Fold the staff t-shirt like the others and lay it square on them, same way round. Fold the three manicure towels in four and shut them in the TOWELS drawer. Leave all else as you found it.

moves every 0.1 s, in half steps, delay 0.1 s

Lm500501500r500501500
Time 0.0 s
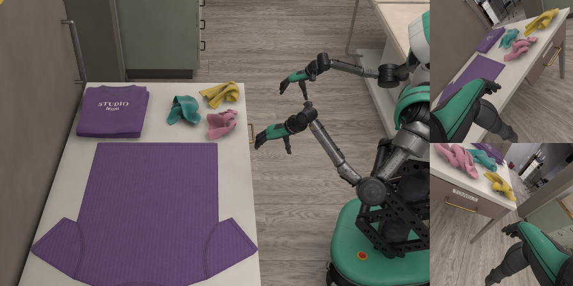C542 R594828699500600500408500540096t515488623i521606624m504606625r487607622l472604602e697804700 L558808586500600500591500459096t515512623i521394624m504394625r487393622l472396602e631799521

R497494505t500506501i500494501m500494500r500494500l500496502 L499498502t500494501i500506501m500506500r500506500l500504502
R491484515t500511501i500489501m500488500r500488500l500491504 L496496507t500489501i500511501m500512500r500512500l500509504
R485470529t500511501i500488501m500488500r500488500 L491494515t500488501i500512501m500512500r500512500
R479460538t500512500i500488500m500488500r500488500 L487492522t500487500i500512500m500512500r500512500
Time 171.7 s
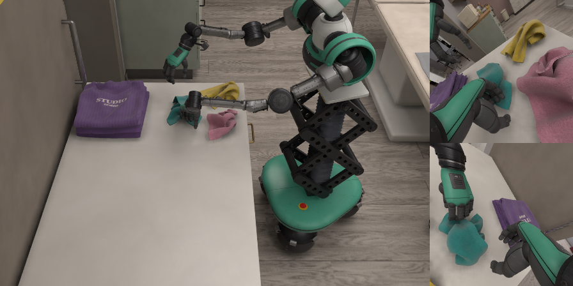C542 R461803696500600500425500434050t515514624i520579625m504579626r487580622l472582609e547781752 L480830650500600500520500402036t515479624i521428625m504428625r488427621l473425609e564777618

L502506500
L500506500
L500506500
Lt500500501
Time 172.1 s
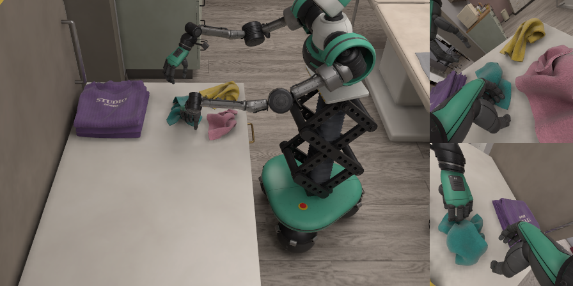C542 R461803696500600500425500434050t515514624i520579625m504579626r487580622l472582609e547781752 L480831650500600500520500402036t515479624i521428625m504428625r488427621l473425609e564777618

hold
Li500499501
hold
L500502500500500500500t500498500i500500501r500501500l500501500
L500502500502500501500t500494500i500505500m500504501r500505500l500505500
L500502502506500500500i500506500
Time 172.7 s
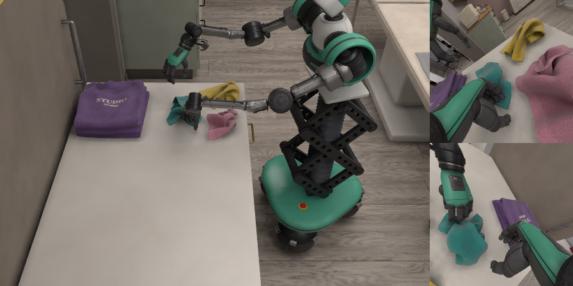C542 R461803696500600500425500434050t515514624i520579625m504579626r487580622l472582609e547781752 L480831650500600500520500402034t515478625i521429626m504428625r488428621l473425609e563777618

L499504502509500502500t500495500i500507500m500504501r500505500l500505500
L499502504509500502500t500495500i500506500m500505500r500505500l500505500
L499502504t500495500i500507500m500505500r500505500l500505500
L499502504502500500500t500495500i500507500m500505500r500505500l500505500
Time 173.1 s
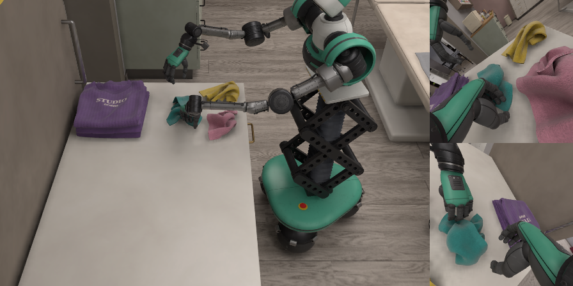C542 R461803696500600500425500434050t515514624i520579625m504579626r487580622l472582609e547781752 L480831651499600506520506402021t515471625i521436626m504434626r488435621l472432609e564778618

L499502504t500495500i500507500m500505500r500505500l500505500
L499504504t500495500i500508499m500505500r500505500l500505500
L500504506t500495500i500508499m500505500r500505500l500505500
L501506506t500494500i500508499m500505500r500505500l500505500
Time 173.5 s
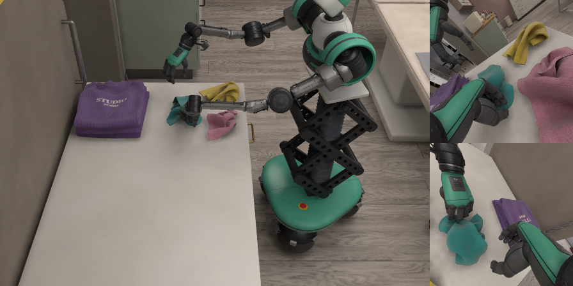C542 R461803696500600500425500434050t515514624i520579625m504579626r487580622l472582609e547781752 L479831653499600507520507402008t515465625i521444626m504441625r488441622l472439609e563777619

L501506504t500494499i500506499m500505500r500505500l500505500
L501506504t500494499i500506498m500505500r500505500l500505500
L499506504t500493499m500505500r500505500l500505500
L499506504m500505500r500505500l500505500
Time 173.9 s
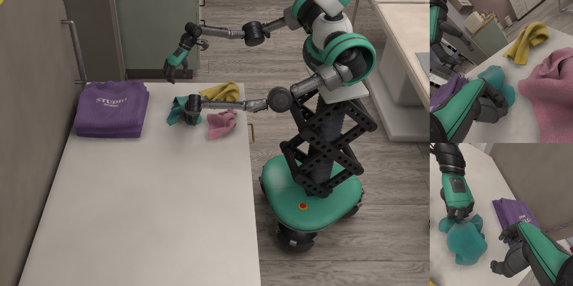C542 R462803696500600500425500434050t515514624i520579625m504579626r487580622l472582609e547781752 L479831654499600507520507402000t515461625i522451625m504447625r488447622l472445609e563777620

L501506504t500493500m500505500r500505500l500505500
Lt500493499m500505500
Li499500500m500501499
Lt502475491i498511496m500506497
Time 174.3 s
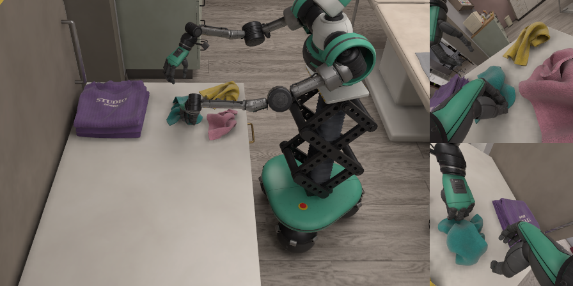C542 R462803696500600500425500434050t515514624i520579625m504579626r487580622l472582609e547781752 L479831655499600507520507402000t515459626i522450625m504451626r488453622l472450609e563777620

Lt505461481i497519491m501511494
Lt507456475i497524488m501513494
hold
hold
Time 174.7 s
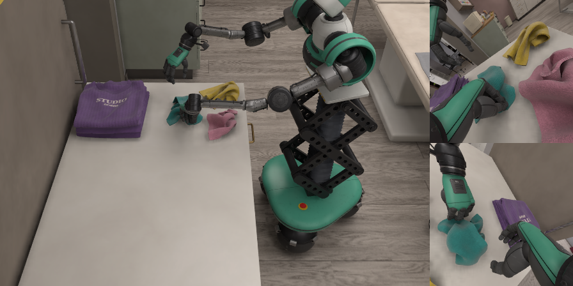C542 R462803696500600500425500434050t515514624i520579625m504579626r487580622l472582609e547781752 L479831655499600507520507402000t513452624i522450626m504452625r488453622l472451609e563777620

L500494500i496524487m501513493
L502488500
L502478500
L502468500i496524487
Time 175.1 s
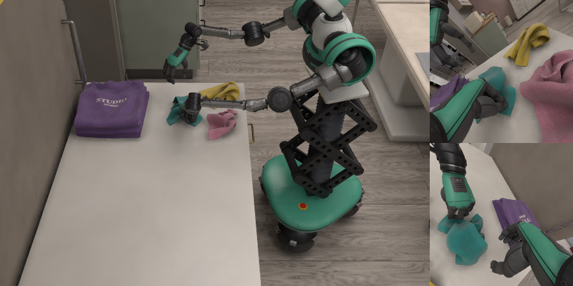C542 R461803696500600500425500434050t515514624i520579625m504579626r487580622l472582609e547781752 L479830654499600507520507402000t513451624i522451625m504452625r488453622l472451609e563777620

L500460500t508461476
L500460502
L500462502
L500464500t502506501i499499500m500498500r500496500l501496500
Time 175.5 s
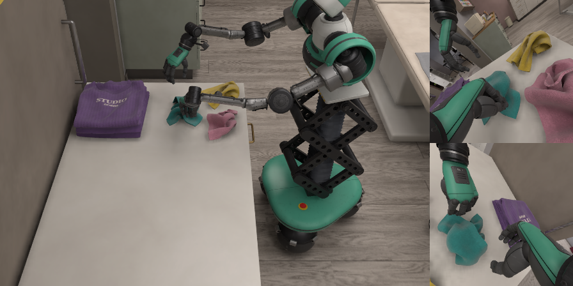C542 R461803696500600500425500434050t515514624i520579625m504579626r487580622l472582609e547781752 L479822655499600507520507402000t513451624i522451625m504452625r488453622l472451609e563777618

L500470498
L500476500t501505500i500499500m500497500l500497500
Lt501497498i500503499m500499500
Lt501494497i500505499m499500500
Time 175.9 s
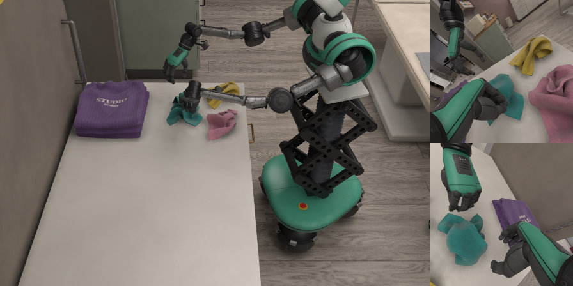C542 R461803696500600500425500434050t515514624i520579625m504579626r487580622l472582609e547781752 L479816655499600507520507402000t514456624i522448626m504450625r488449622l473447609e563776617

L500498500t500498498i500503499m499500500
L500498500t500500499i500502499m500499500
Lt500501500i500499500
Lt501498499i500499500
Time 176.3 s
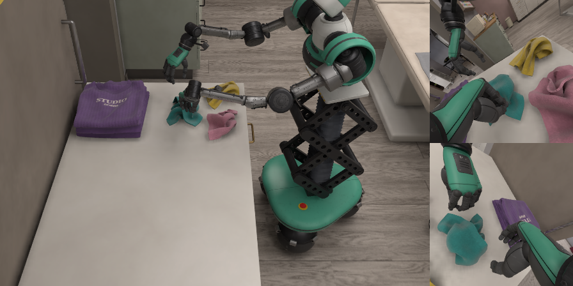C542 R461803696500600500425500434050t515514624i520579625m504579626r487580622l472582609e547781752 L479816654499600507520507402000t513457623i522451625m503450625r488449622l472447609e563775617

hold
Lm500501500
Lt501497499i501497501m499500500
Lt501506500i501489502m499493501r499492501l499493501
L500502502t500520501i502478503m499485501r499482501l499482501
Lt500527500i502475501m500476500r500479500l500479500
L500504502t500522500i501477500m501483499r501486499
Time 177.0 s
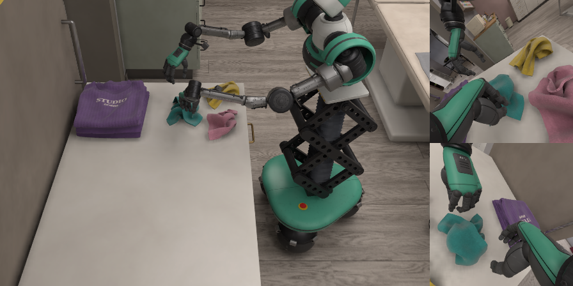C542 R461803696500600500425500434050t515514624i520579625m504579626r487580622l472582609e547781752 L479816655499600507520507402006t513464623i523444627m502443626r487441623l471439610e563775617

L500502502498502500500t501511500i498487498m501487499r501490499l501490499
L501502504i498493498m501494500r500493500l501493499
L500502502r500495500
L500504502
